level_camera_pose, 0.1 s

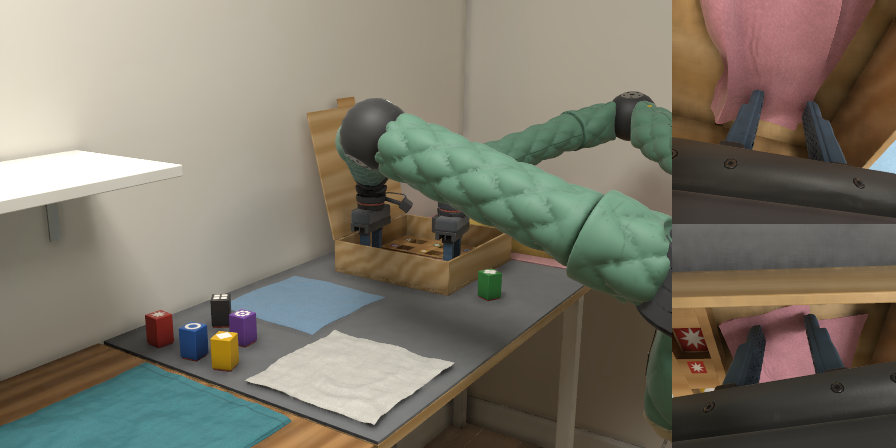R 256 533 1673, 0 100 0, -43 0 -90, 40. L 76 534 1753, 0 100 0, -52 0 -85, 40. Base. Camera 564, 0 25 97, 100 1 0
R564633668500600500457500410040 L519634688500600500448500415040 B500500500

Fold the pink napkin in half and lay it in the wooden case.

R564635668 L519635688
